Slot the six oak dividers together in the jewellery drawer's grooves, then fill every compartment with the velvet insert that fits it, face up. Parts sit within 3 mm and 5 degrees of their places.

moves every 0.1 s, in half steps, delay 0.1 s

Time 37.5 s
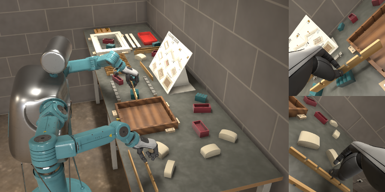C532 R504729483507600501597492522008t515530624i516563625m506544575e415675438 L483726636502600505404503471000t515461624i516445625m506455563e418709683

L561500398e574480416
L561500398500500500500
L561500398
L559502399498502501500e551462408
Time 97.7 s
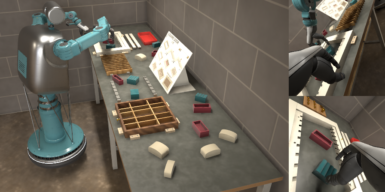C532 R428733846501600500546500589036t515512625i515582625m506543574e423684751 L375731855506600500407505535007t516469625i516437625m506457574e279690864

R499526494499502503500
R500534496e508530498
R499534498t500505500i500497500e506532499
R500528500t500507500i500495500
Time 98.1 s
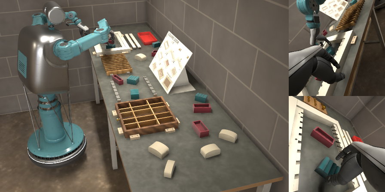C532 R428738845499600500547500588036t515512624i515582625m506543574e424687750 L375731855506600500407505535007t516469625i516437625m506457574e279690864

R500518500i500495500
Rt500504500i500495500
Rt500504500i500495500
Ri500495500
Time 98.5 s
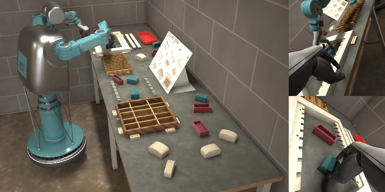C532 R428741845499600500547500588026t515519625i515576626m506543574e424690750 L375731855506600500407505535007t516469625i516437625m506457574e279690864

Rt500501500i500498500
Rt501505499i501494499m500500499
R500498500t501510498i501490498m500500497
R500488500
R500472500t501511498i501489498m500500497
R500456500m500500497
R502444496m500500497
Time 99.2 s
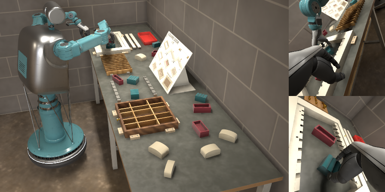C532 R428739845499600500547500588024t515520624i515574625m506543571e424689750 L375731855506600500407505535007t516469625i516437625m506457574e279690864

R508440474500508500500m500500497
R517440449500516500500
R526446421502524499500t500511498m500500497e550458434
R531454401503530501500e556458417
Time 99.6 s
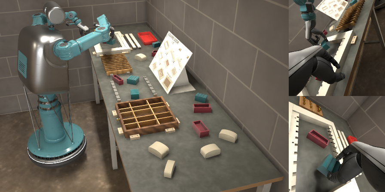C532 R429726840500600500552500586024t515520624i516574625m506543567e428683746 L375731855506600500407505535007t516469625i516437625m506457574e279690864

R536474387501534502500m500500497e556470408
R540494380501536502500e552486406
R539500379501536502500e543488406
R538500377500538500500m500501499
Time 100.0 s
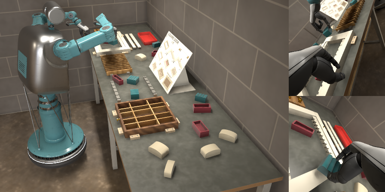C532 R436720817500600503570498571024t515520624i516574625m506543564e439676727 L375731855506600500407505535007t516469625i516437625m506457574e279690864

R535500376500538500500
R535502376500538500500
R535502376500536500500e516500403
R535502376500536500500e509500403
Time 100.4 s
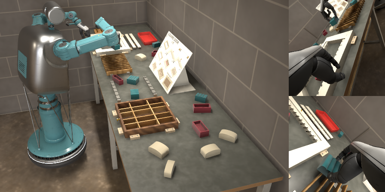C532 R444720791501600505587497550025t515520624i516574625m506544563e446676707 L375731855506600500407506535007t516469625i516437625m506457574e279690864

R532502375500538500500e503504401
R530502376500538500500e497508403
R529502375500538500500e491512399
R529500375500538500500e483514402
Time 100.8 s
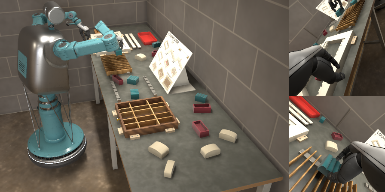C532 R450720765503600506597496525025t515520624i516574625m506544563e447676686 L375731855506600500407506535007t516469625i516437625m506457574e279690864

R528500373500538500500e474514399
R527500374499536498500e467518399
R524502373499536498500e459524401
R524500373501538497500
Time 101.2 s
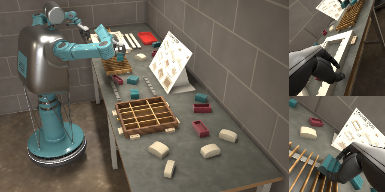C532 R456720738505600506600495498025t515520624i516574625m506544563e441680664 L375731855506600500407505535007t516469625i516437625m506457574e279690864

R521500372501538497500
R521502372499536498500 L503502501500498500500t500503500i500497500
R518502372499536498500 L514500508500486500500t499509500i499491500
R518500372499538498500 L527500515501472502500t500514500i500486500
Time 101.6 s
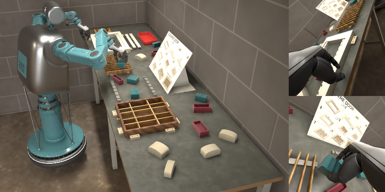C532 R461720711508600505596494471025t515520624i516574625m506544563e429687644 L375731855506600500406506535008t516470625i516437625m506457574e279690864

R516500371499538498500 L542500522501458502500t500513500i500487500
R516500371501536497500e422538445 L553502527501446502500
R514500372501536497500e425536453 L559502531499438503500
R514500372499536498500e422518462 L563502533498436501500
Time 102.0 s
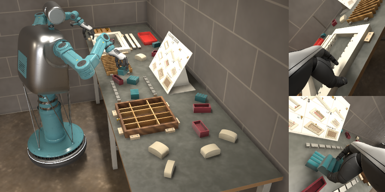C532 R464720684511599503584493447025t515520624i516574625m506544563e412695630 L383731859504600501400504507030t515484625i515422625m506457574e285689865

R513500370499538498500e421492463 L564502535500434500500
R510500369499538498500e421470467 L563504533501434502500
R510498369498536497500 L564502535499434503500
R510498369498536497500 L564502535498432501500e593482493
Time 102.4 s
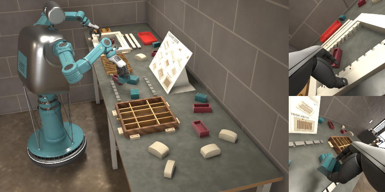C532 R467720656512599501567492426025t515520624i516574625m506544563e396695623 L396732866502600502408502461031t515485625i515421625m506457574e300687867

R508500369498536497500 L564504535500432500500
R509504370498536497500 L564502535500434500500
R508516378498534497500e479504496 L560504532498438501500
R508530389499532498500e487508498 L554502529498444501500
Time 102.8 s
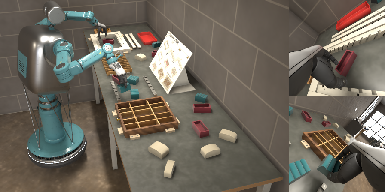C532 R468720628514599496545490411025t515520624i516574625m506544563e387693620 L410732874501600501437501422031t515485625i515421625m506457574e321684864

R506534414499524498500e493506500 L542502522501456502500
R505528440499518498500 L530502515500468500500
R501516469 L514500508502482499500
Rt502511498m500501500
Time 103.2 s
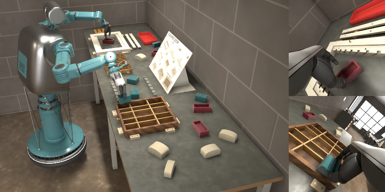C532 R469726608514599493527490404025t515520624i516574625m506544563e385694620 L419732878500600500466500406031t515485625i515421625m506457574e337684858

hold
L500502500
hold
hold
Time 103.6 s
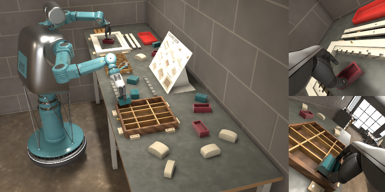C532 R469727607514599493526489404025t516520624i516574625m506545563e385694620 L419733879500600500469500405031t515485625i515421625m506457574e338685857

hold
L502500499
hold
R502500499
hold
R500500500
R496502498 L496508498498502501500
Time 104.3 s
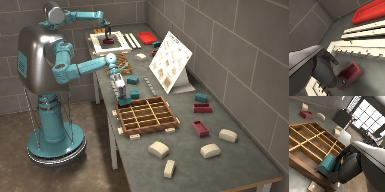C532 R470727607514599493526489404025t516520624i516574625m506545563e385694620 L420733879500600500469500405031t515485625i515421625m506457574e338685857

R491506492 L493520492
R491512492 L492532491500502500500
R495520496 L494536494500502500500
R499520498 L499532498t500493500i500505500
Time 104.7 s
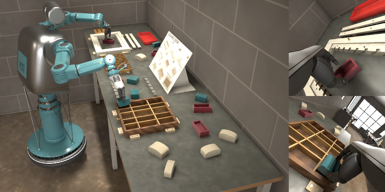C532 R468729606514599493526489404025t516520624i516574625m506545563e383694620 L418737877500600500468500405031t515485625i515421625m506457574e337686858

R499514498 L500524500
R499508498501500506500t500511498 L500514500i500505500e502500499
R502506499506500515500 Lt500495500i500504500
R503508498509500520500 Lt500495500i500504500
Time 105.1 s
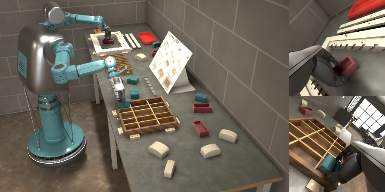C532 R468732606511599494527491404025t516520624i516574625m506545563e383695620 L418742877500600500467500406023t515479625i515426625m506457574e337689858

R505512497510500517500 Lt500495500i500499500
R503514498506500510500t500505499i500495499 Lt500497499i500503500
R503514498503500505500t499500500i500499500 Lt500494498i500507499m500500498
R504510500t500499500i500501500 L500492496500502500500t501491498i501512498m500500497
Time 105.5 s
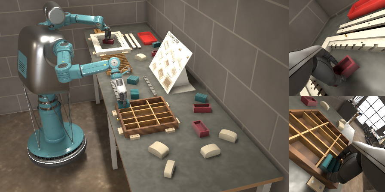C532 R468735605501600500527500404026t516519624i515575625m506545563e388693621 L418742877500600500467500406020t515476625i515426626m506457574e337688858

R502506499t500499500i500502500 L501480486500506500500m500500497
Rt500498500i500502500 L503466473499514498500t500490498i501511498m500500497
Rt500497500i500503500 L501454458497522499500m500500497
Rt500495500i500504500m500499504 L500448444497528499500m500500497
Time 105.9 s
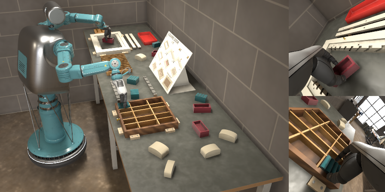C532 R469736605500600500527500404029t515517624i515577625m506545563e389693621 L419737873500600499460499408019t515476624i515428625m506457570e336687858

Rm500500506 L503450434497532499500t501489498m500500497
R500484500m500500506 L505466428497534502500
R501456502m500500506 L505484428497536502500m500500497e497486499
R504450514500494500500m500499505 L503496429496536500500
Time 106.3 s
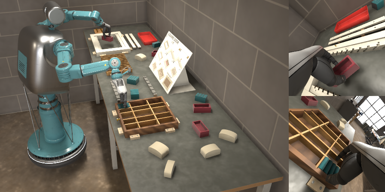C532 R469733605500600500527500404035t515513624i515580625m506545569e389693621 L419728859499600498440498420019t515476624i515428625m506457567e333683859

R509470536500486500500m500499504e505502501 L502500427496536500500m500500497
R516490564500474500500e508506502 L504502426496536500500
R524496590500462500500e514504504 L505502425497536502500
R530494608500456500500t500501500i500499500e525502507 L504500426497536502500m500498499
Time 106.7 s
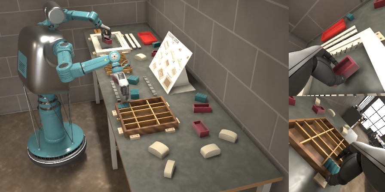C532 R471728615500600500540500408034t515513624i515581625m506544574e390693621 L420728843498600496421496439019t515476624i515428625m506456563e333682859

R532492616500452500500t500505500i500496500 L504500426497536502500
R532494620500450500500t500502500i500498500 L505500428497536502500
R532494620500450500500t500502500i500498500 L505500428497536502500
R532494620501450502500t500506500i500494500m500500499 L504498426497536502500
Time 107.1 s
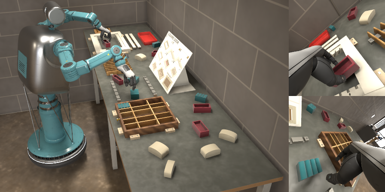C532 R478726640500600499570499428031t516516624i515578625m506544574e396693623 L420728827495600495408493462020t515476624i515428625m506455563e336682858

R532492620503450501500t500501500i500499500m500500501 L504494426497536502500e521496488
R532492620502452499500t500505500i500495500m500500499 L504488426498534501500e522490485
R532492620502452499500t500499500i500502500m500500501 L504484426498534501500e525492483
R531494618500450500500 L504482426497536502500e527496482
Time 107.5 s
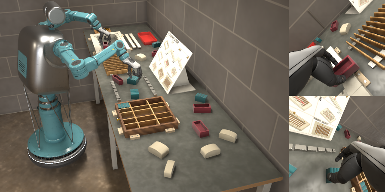C532 R485724665500600500590500457025t516519624i515574625m506544574e407692627 L421726812493600495401492487020t515476624i515428625m506455563e340682855

R531494618500450500500i500502500 L505484428497536502500e533494477
R532492620502450499500 L506482427497536502500
R532492620502450499500 L504482426499536503500
R532494620500450500500 L504484426499536503500
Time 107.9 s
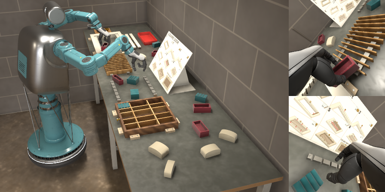C532 R492723691500600500600500493027t515518624i515576625m506544575e420691635 L422723796489599495401490514020t515476624i515428625m506455563e347680850

R532494620500452500500 L504482426498536504500
R529494615502452499500 L503484429498534504500
R530494608502456499500e549490564 L503484434499532503500
R524494590502462499500 L504486442498528501500
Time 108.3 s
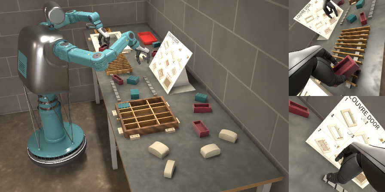C532 R499722715500600500596500529027t515518624i515576625m506544575e433690649 L422719781486599498409488539020t515476624i515428625m506455563e355680843

R518494568502472499500 L503490457498520501500
R510498541502482499500 L501494474500512500500
R506498518
R502500503
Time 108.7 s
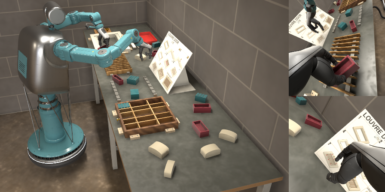C532 R502721728500600500589500546027t515518624i515576625m506544575e439689658 L423717773485599500415488551020t515476624i515428625m506455563e360680837

hold
L500500500
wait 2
R501500497
hold
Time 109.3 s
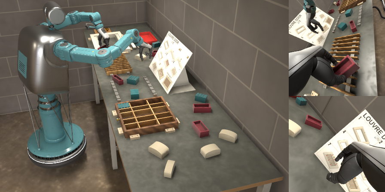C532 R502721728500600500589500545027t515518624i515576625m506544575e440689659 L423717773486599500415488550020t515476624i515428625m506455563e360680837

hold
hold
B501498498
B503493494
B505486488
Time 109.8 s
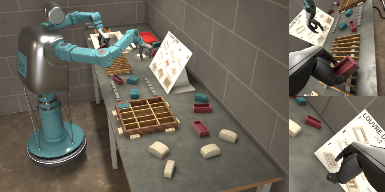C532 R502721728500600500589499545027t515518624i515576625m506544575e440689658 L423717773486599500415488551020t515476624i515428625m506455563e361680837

B507478482
B510471476
B512464470
B514458465
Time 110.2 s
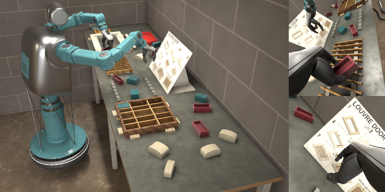C532 R510721713500600500591499541027t515518624i515576625m506544575e444689646 L433717762486599500417488555020t515476624i515428625m506455563e374680829

B516453460
B517448455
B518443452
B519439449
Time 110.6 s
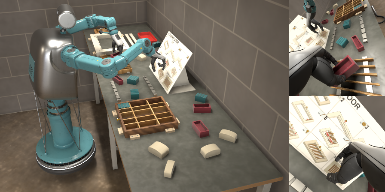C532 R524721677500600500596499529027t515518624i515576625m506544575e450689619 L454717735486599502425488565020t515476624i515428625m506455563e403680809

B520436447
B520434445
B520433443
B521433443
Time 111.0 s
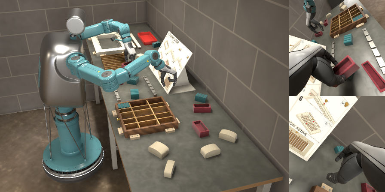C532 R537721625500600500599500513027t515518624i515576625m506544575e454689580 L476717694486599504436488576020t515476624i515428625m506455563e438680775

B521433444
B520435445
B519437446
B519440449
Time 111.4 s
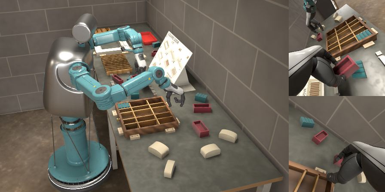C532 R540721569500600500600500496027t515518624i515576625m506544575e451689540 L493717647487599507450488586020t515476624i515428625m506455563e469680734

B518443452
B517448456
B516453460
B514459465
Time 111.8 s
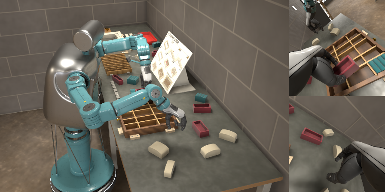C532 R535721521500600500598500481027t515518624i515576625m506544575e443689505 L500717606488599509463487592020t515476624i515428625m506455563e490680695

B512465470
B509472476
B507479482
B505486488
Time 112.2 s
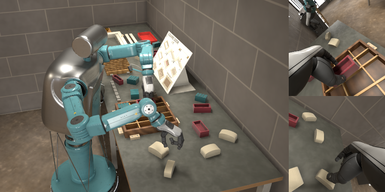C532 R528721492501600500596500472027t515518624i515576625m506544575e435689484 L501717579489599510472487595020t515476624i515428625m506455563e500680669

B503493494
hold
hold
hold
